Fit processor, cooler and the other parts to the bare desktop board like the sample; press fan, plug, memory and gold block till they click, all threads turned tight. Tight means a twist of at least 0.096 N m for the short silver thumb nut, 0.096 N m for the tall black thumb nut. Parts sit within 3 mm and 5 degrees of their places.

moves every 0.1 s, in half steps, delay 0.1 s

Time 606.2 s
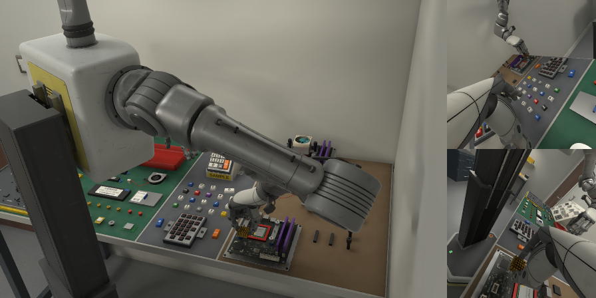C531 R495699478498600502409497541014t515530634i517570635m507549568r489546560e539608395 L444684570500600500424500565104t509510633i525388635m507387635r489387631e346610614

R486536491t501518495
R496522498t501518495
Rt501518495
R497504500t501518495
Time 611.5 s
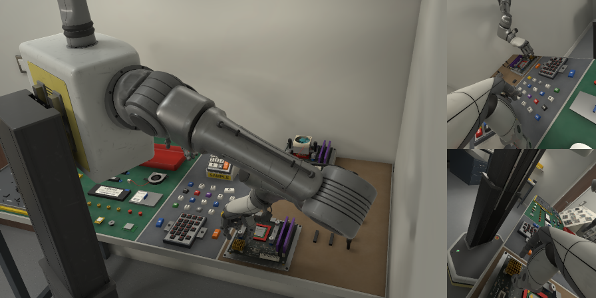C531 R493704477498600501407498536022t514524634i517577636m507547580r489543571e539613396 L444684570500600500424500565104t509510633i525388635m507387635r489387631e346610614

Rt501511500i500489499
Rt501510500i500494499
Rt500503500i500495500
Rt500503500
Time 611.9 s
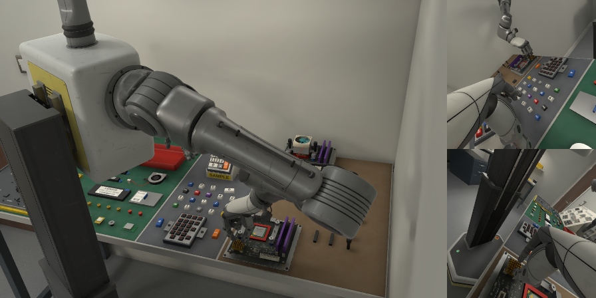C531 R493704477498600501407498536004t516536634i517565635m507547580r489543571e539613396 L444684570500600500424500565104t509510633i525388635m507387635r489387631e346610614

Rt500503499i501496499
Rt500501500i500499500
Rt500501500
R499500498
R499504498
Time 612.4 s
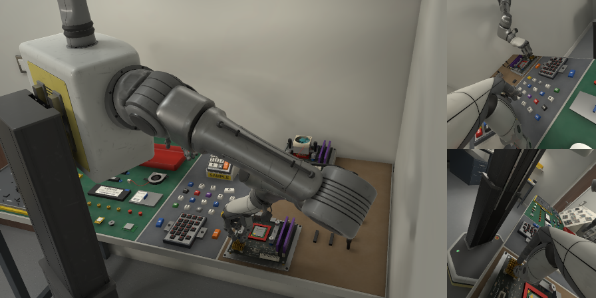C531 R493704477498600501407498536000t517539634i517562636m507547580r489543571e539613396 L444684570500600500424500565104t509510633i525388635m507387635r489387631e346610614

R497508500
R497514500
R499518498
R499524498
